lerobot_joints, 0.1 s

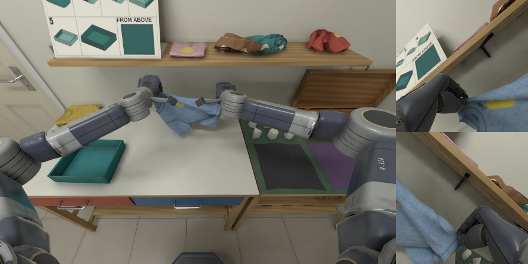R joints 27 90 -97 82 23 -55 82, 699 -92 1046, 52 0 -86, 86 1 52, 0, tips 12 38 124, 18 48 124, 3 48 126, -13 47 122, -27 49 109. L joints 41 82 -87 90 11 -51 75, 699 166 1085, 64 0 -77, -77 0 -64, 0, tips 14 -44 124, 22 -53 126, 3 -51 126, -12 -47 122, -28 -49 109. Torso joints 581. Base. Head 0 46. Camera 116 0 1443, 69 0 -72, 0 -100 0
{"right_j1.pos": 27.1, "right_j2.pos": 89.6, "right_j3.pos": -96.6, "right_j4.pos": 82.3, "right_j5.pos": 22.6, "right_j6.pos": -55.1, "right_j7.pos": 82.5, "right_grip.pos": 0, "right_thumb_x.pos": 12.2, "right_thumb_y.pos": 37.8, "right_thumb_z.pos": 124.4, "right_index_x.pos": 17.5, "right_index_y.pos": 47.7, "right_index_z.pos": 124.5, "right_middle_x.pos": 3.0, "right_middle_y.pos": 48.2, "right_middle_z.pos": 125.6, "right_ring_x.pos": -12.7, "right_ring_y.pos": 46.7, "right_ring_z.pos": 122.0, "right_little_x.pos": -27.3, "right_little_y.pos": 49.3, "right_little_z.pos": 109.4, "left_j1.pos": 40.6, "left_j2.pos": 81.5, "left_j3.pos": -87.1, "left_j4.pos": 89.6, "left_j5.pos": 11.0, "left_j6.pos": -50.8, "left_j7.pos": 75.1, "left_grip.pos": 0, "left_thumb_x.pos": 13.6, "left_thumb_y.pos": -44.1, "left_thumb_z.pos": 124.3, "left_index_x.pos": 22.1, "left_index_y.pos": -53.3, "left_index_z.pos": 126.2, "left_middle_x.pos": 2.7, "left_middle_y.pos": -50.7, "left_middle_z.pos": 126.1, "left_ring_x.pos": -12.4, "left_ring_y.pos": -47.0, "left_ring_z.pos": 121.8, "left_little_x.pos": -27.5, "left_little_y.pos": -49.2, "left_little_z.pos": 109.4, "t1.pos": 580.7, "forward.pos": 0.0, "left.pos": 0.0, "turn_left.pos": 0.0, "pan.pos": -0.1, "tilt.pos": 45.8}

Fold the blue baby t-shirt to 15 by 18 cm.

{"right_j1.pos": 26.1, "right_j2.pos": 88.1, "right_j3.pos": -98.0, "right_j4.pos": 79.3, "right_j5.pos": 19.9, "right_j6.pos": -52.5, "right_j7.pos": 84.6, "right_grip.pos": 0, "right_thumb_x.pos": 17.3, "right_thumb_y.pos": 60.4, "right_thumb_z.pos": 115.8, "right_index_x.pos": 19.2, "right_index_y.pos": 35.7, "right_index_z.pos": 119.6, "right_middle_x.pos": 4.3, "right_middle_y.pos": 41.6, "right_middle_z.pos": 122.2, "right_ring_x.pos": -12.7, "right_ring_y.pos": 46.7, "right_ring_z.pos": 122.0, "right_little_x.pos": -27.4, "right_little_y.pos": 49.2, "right_little_z.pos": 109.4, "left_j1.pos": 39.6, "left_j2.pos": 80.3, "left_j3.pos": -87.8, "left_j4.pos": 87.3, "left_j5.pos": 5.8, "left_j6.pos": -48.9, "left_j7.pos": 78.2, "left_grip.pos": 0, "left_thumb_x.pos": 21.5, "left_thumb_y.pos": -85.4, "left_thumb_z.pos": 97.8, "left_index_x.pos": 18.4, "left_index_y.pos": -27.9, "left_index_z.pos": 113.0, "left_middle_x.pos": 4.9, "left_middle_y.pos": -37.1, "left_middle_z.pos": 118.2, "left_ring_x.pos": -12.4, "left_ring_y.pos": -47.2, "left_ring_z.pos": 121.7, "left_little_x.pos": -27.5, "left_little_y.pos": -50.0, "left_little_z.pos": 109.4, "t1.pos": 582.7, "forward.pos": 0.0, "left.pos": 0.1, "turn_left.pos": 0.0, "pan.pos": 0.0, "tilt.pos": 45.7}
